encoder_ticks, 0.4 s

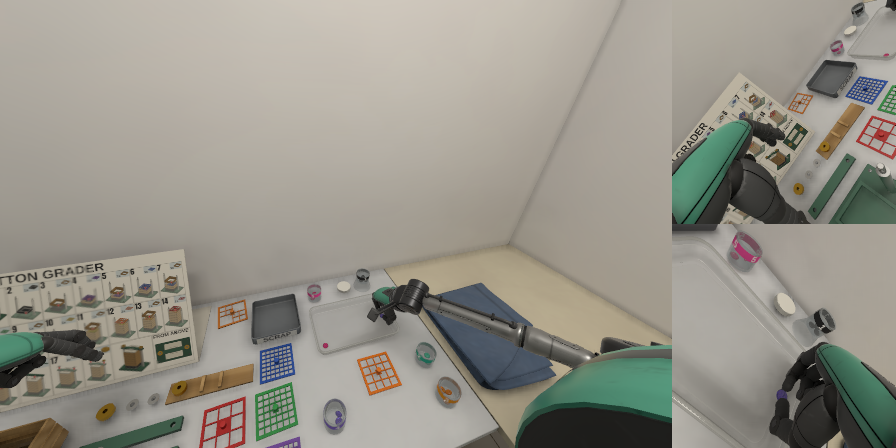R joints 15 61 -35 99 30 -48 35, 484 -367 22, 0 -13 -99, 100 1 0, 2, tips 18 34 106, 18 58 108, 6 44 68, -10 41 61, -21 40 55. L joints 114 92 -113 131 81 -53 12, 403 269 251, 1 0 -100, -87 49 -1, 96, tips 15 12 123, 24 -105 124, 6 -106 125, -10 -40 66, -22 -39 60. Torso joints 333. Base. Camera 105 -36 617, 80 -35 -48, -39 -92 2
2224,2736,1651,3169,2392,1506,2446,2,18,34,106,18,58,108,6,44,68,-10,41,61,-21,40,55,3346,3097,759,3533,2966,1451,2184,96,15,12,123,24,-105,124,6,-106,125,-10,-40,66,-22,-39,60,333,0,0,2048

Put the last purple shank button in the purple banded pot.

2226,2744,1655,3179,2401,1498,2445,0,18,35,105,18,56,107,6,44,67,-10,41,60,-21,41,54,3346,3097,759,3533,2966,1451,2184,96,15,12,123,23,-106,124,6,-106,125,-10,-40,66,-21,-39,60,333,0,0,2048
